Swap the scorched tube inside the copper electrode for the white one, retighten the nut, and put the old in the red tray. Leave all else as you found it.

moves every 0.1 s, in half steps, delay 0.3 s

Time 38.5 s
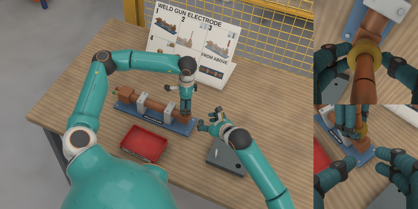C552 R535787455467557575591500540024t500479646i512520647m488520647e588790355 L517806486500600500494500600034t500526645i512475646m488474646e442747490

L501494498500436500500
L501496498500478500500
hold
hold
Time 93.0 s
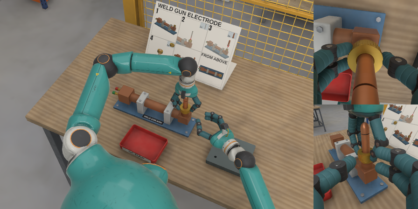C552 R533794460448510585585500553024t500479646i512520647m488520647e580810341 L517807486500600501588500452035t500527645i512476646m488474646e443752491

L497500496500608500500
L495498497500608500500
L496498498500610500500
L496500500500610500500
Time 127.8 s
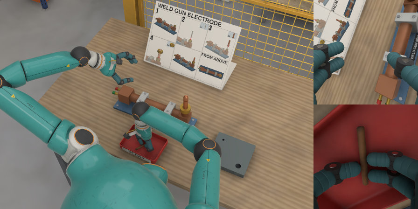C552 R474839461500600500451500587009t500485629i512510630m488511630e531776412 L463774507570564531488553416056t500537645i512464646m488463647e362727447

hold
hold
hold
hold
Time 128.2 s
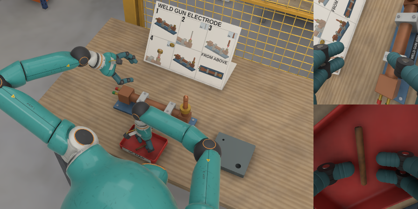C552 R474839461500600500451500587026t500478629i512520630m488520630e531776412 L463774507570564531488553416056t500537645i512464646m488463647e362727447

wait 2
R500496500
R500476500
R502456501
R503446499499502502500
R504444496500504504500
R514450489499510511500
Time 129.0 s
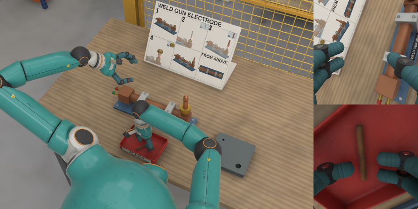C552 R474834461500600501451500587026t500478629i512521630m488521630e532773413 L463774507570564531488553416056t500537645i512464646m488463647e362727447

R524458483495518518500
R530466480495524522500e563504478
R530470475495526524500e568510472
R533472474495526524500e568516467
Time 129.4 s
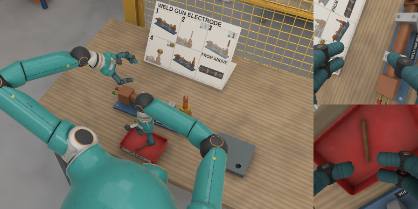C552 R476824460494600500456498590026t500478629i512521630m488521630e536770412 L463774507570564531488553416056t500537645i512464646m488463647e362727447

R533472474495526527500
R532470476495526527500
R533472474494526526500
R533472474495526524500
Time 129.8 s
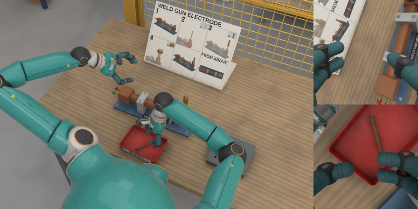C552 R483817454476597499476494597026t500478629i512521630m488521630e550773406 L463774507570564531488553416056t500537645i512464646m488463647e362727447

R530472475496526525500
R530472475496526525500
R530474477495524522500
R522480482495518518500
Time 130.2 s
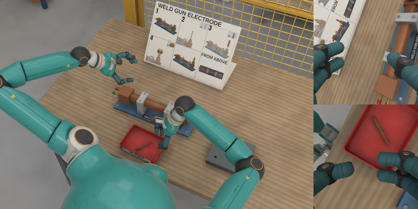C552 R490810449457590503497495600026t500478629i512521630m488521630e564778397 L463774507570564531488553416056t500537645i512464646m488463647e362727447

R515488488495512513500
R508494493
R501498498499502502500
hold
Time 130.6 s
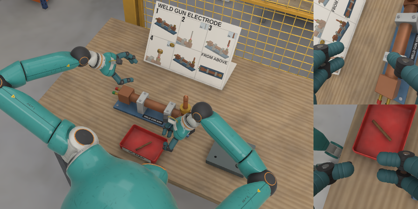C552 R496805444445583509514499599026t500478629i512521630m488521630e573783387 L463774507570564531488553416056t500537645i512464646m488463647e362727447

hold
hold
hold
hold
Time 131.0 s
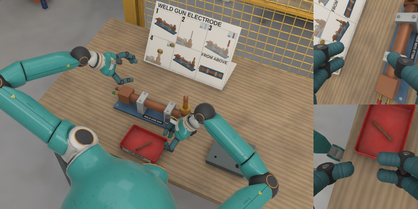C552 R496804444443582509516500599026t500478629i512521630m488521630e574784385 L463774507570564531488553416056t500537645i512464646m488463647e362727447

hold
hold
hold
hold
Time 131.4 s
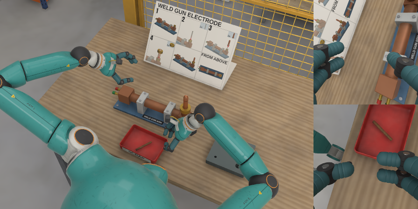C552 R496804444443582509516500599026t500478629i512521630m488521630e574784385 L463774507570564531488553416056t500537645i512464646m488463647e362727447

hold
hold
hold
hold
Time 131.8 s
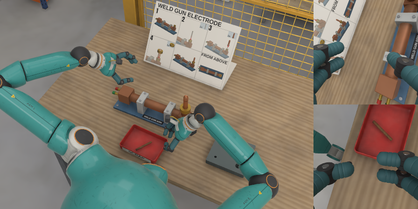C552 R496804444444582509516500599026t500478629i512521630m488521630e574784385 L463774507570564531488553416056t500537645i512464646m488463647e362727447

done
